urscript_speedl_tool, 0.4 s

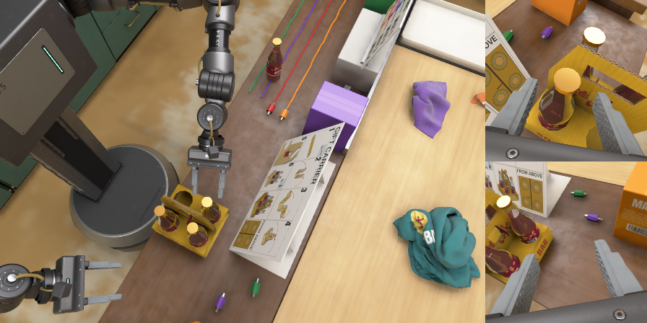R -296 847 57, 76 64 11, 14 0 -99, 58. L -99 919 292, -9 61 -79, -99 0 12, 58. Base. Camera 1125, 0 92 38, 100 1 0

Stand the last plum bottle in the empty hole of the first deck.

speedl(in_tool([0.000, 0.000, 0.000, 0.00, 0.00, 0.00]), a=5) # right
rq_move(121) # right
speedl(in_tool([-0.115, -0.060, -0.172, 0.37, -0.02, -0.31]), a=5) # left
rq_move(120) # left
set_base([0.000, 0.000, 0.000])
